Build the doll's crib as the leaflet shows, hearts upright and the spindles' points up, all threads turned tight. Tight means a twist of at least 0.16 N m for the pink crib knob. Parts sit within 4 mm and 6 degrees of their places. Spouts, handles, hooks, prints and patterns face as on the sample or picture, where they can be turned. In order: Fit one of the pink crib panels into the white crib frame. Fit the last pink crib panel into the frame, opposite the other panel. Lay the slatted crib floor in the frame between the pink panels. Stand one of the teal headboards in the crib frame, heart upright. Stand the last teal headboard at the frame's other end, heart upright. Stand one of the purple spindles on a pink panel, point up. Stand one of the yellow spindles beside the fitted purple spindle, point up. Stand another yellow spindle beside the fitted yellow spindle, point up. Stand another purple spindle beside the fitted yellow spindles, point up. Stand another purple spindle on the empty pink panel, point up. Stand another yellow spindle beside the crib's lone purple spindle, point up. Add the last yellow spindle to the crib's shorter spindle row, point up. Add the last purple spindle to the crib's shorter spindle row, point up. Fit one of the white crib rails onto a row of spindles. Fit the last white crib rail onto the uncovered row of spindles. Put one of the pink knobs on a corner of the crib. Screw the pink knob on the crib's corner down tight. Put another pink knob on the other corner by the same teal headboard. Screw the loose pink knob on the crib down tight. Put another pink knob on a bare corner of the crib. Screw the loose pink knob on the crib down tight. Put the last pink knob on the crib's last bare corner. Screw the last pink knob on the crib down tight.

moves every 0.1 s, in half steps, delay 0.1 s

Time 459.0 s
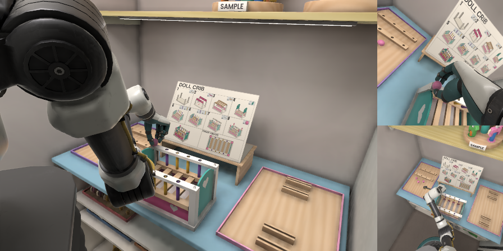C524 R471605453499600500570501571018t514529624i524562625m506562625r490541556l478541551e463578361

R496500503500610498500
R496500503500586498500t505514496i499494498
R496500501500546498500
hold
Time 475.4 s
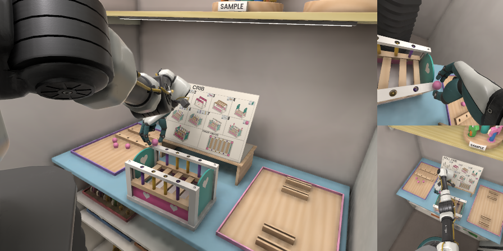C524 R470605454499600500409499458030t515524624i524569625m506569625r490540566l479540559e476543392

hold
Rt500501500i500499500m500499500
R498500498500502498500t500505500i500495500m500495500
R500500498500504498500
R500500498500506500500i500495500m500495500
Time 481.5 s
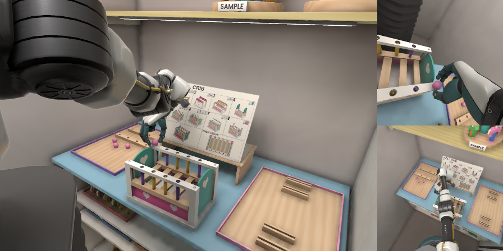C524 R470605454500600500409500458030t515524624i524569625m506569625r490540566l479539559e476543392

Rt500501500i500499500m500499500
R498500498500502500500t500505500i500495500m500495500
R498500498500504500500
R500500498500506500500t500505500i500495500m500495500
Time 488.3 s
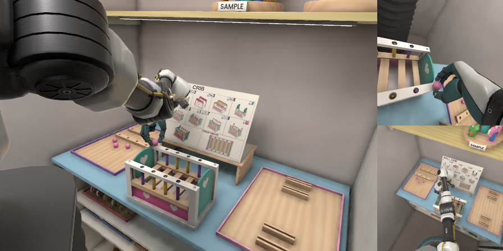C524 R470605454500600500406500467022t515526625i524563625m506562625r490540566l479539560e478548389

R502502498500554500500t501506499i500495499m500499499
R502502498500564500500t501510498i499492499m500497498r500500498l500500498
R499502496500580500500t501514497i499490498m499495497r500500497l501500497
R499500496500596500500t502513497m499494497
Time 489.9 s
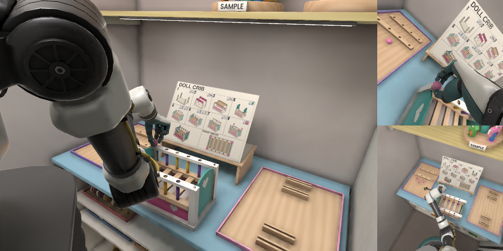C524 R471605454499600500563501578018t513528624i524562626m506560625r490542557l478542551e467580358

R494500501500610498500r500501499
R494500501500610498500
R494500501500588498500
R494500501500552498500t507514496r500501500
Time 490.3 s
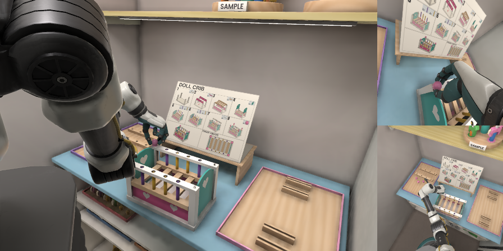C524 R471605454500600500598500519018t512528624i524561626m506561625r490542556l478542551e456571370

hold
hold
hold
R496500501500496500500t504506499i499495499m500497499
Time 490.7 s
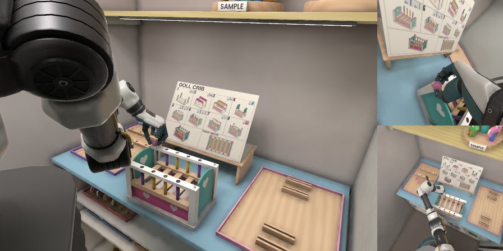C524 R471605454500600500599500511018t512528624i524561626m506561625r490543556l478542551e454570371

R494500501500494500500t499500500i500499500m500499500
R494500501500488500500t500498500i500502500m500502500
R494502501500480500500t500496500i500504500m500504500
R494504501500448500500t502494500i500508499m500507499r500499502l500499501
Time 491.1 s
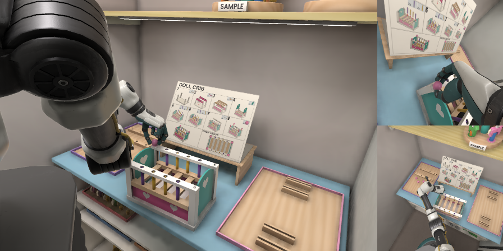C524 R470605454500600500598500519023t512526624i524564626m506564626r490543556l478542551e455571370

R496502501500414500500t502497500i499508499m500507499r500500504l501497503
R500502498500392500500t502500500i499504499m500506499r500499504l500499504
R500500498500388500500t502502500m500501500r500497505l500499503
R500500498500390500500i500499500r500497504l500499506
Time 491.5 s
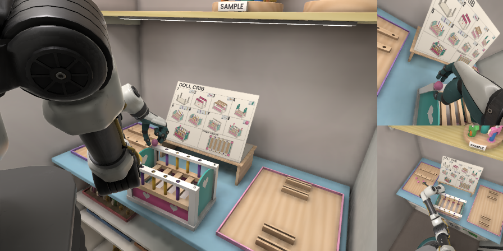C524 R470606454500600499567500574032t514524624i523570625m506571625r490541561l478540554e465579359

R498500498502390500500i500499500r500499504
R498500498502390502500r500501503
R498502498500390502500r500500502
R500500498500388500500r500500502
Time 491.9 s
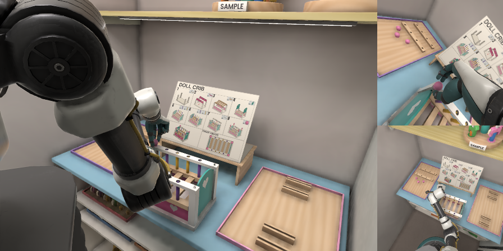C524 R470605454501600500500500600030t515525624i523570625m506570625r490540565l478539559e484579354

R500500498500390500500
R500500500500390502500
R500500500498392502500
R500502500498394502500
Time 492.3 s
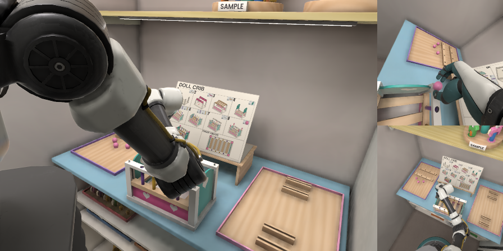C524 R470606454501600500433501574030t515525624i523570625m506570625r490540566l478539559e498570360

R498500500498394502500
R498500500498396502500
R498498500500398500500
R498500498500410500500
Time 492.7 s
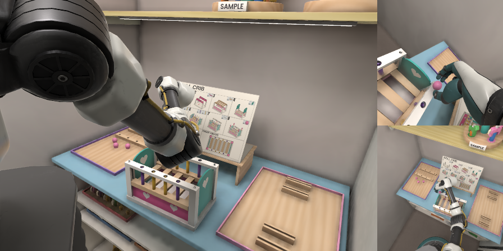C524 R470606454501600500401501514030t515525624i523570625m506570625r490540566l478539559e491561375

R498498498500430500500
R498500498500444500500
R500500498500452500500
R500500498500456500500
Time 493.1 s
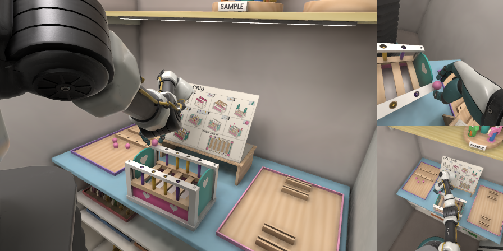C524 R470606454500600500404500472030t515525624i523570625m506570625r490540566l478539559e480550387

R497500496500468500500
hold
hold
hold
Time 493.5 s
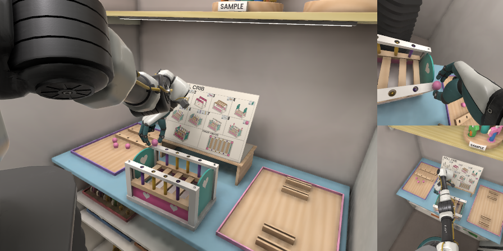C524 R470605454499600500409499459030t515525624i523570625m506570625r490540566l478539559e475542392

R500500498
Rt500504500i500496500m500495500
R500500498500502498500
R500500498500504498500t500504500i500496500
R499500496500506500500t500499500i500496500m500495500
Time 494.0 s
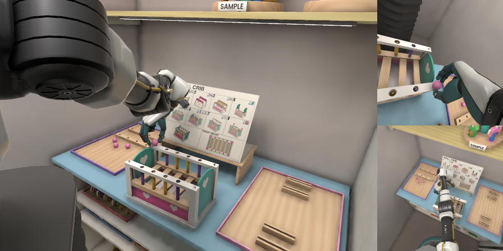C524 R470605454500600500409500460024t515527624i523566625m506566625r490540566l478539559e476543392

R497502496500508500500i500496500m500495500
R500502498500514500500i500496500
R500504500502526500500i500501500m500495500
R502504500502544500500t501508499i500498499m500498499r500500499
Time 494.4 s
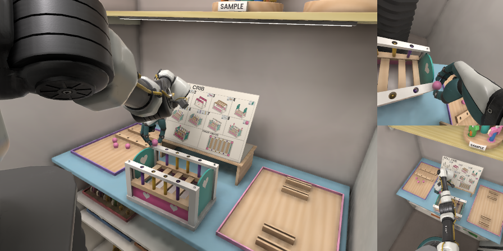C524 R470605454500600500406500466022t514526624i524563626m506561625r490540566l478539559e479548389

R502504498500558500500t502516496i499493498m500495497r500500497l501501498
R501500496500570500500t503522493i499489497m500492495
R499500496500586500500t504520494i498489497m500490495r500500497l501501497
R497500496500600500500i498488496m500489495r500500497
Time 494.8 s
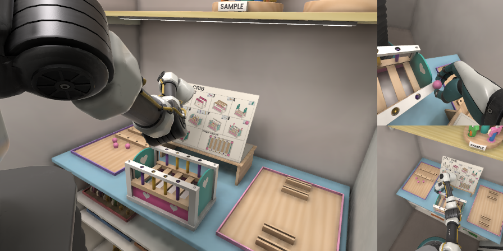C524 R471606454501600500400501506018t512530624i524563625m506561625r490540564l479540557e491561375

R497500496502606502500t506519494r500500497l500500498
R497500496502608502500t508520494r500500497l500500498
R497500496502608502500t511519494i498490497m499488495r500500497l500500498
R498500498500608500500
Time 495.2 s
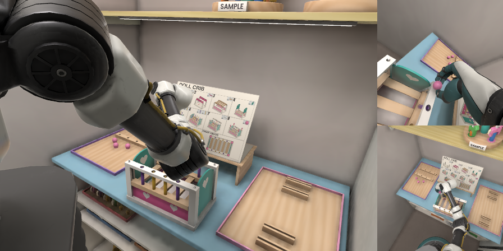C524 R470606454500600499427501569016t507531623i524561625m507561625r490540560l479540555e498570360

R498500498500608500500t515519494r500501497l500501498
R497500496502612500500t517519495l500501498
R497498496502614498500
R495498497500614498500t520518495i497491497r500501499l500501498
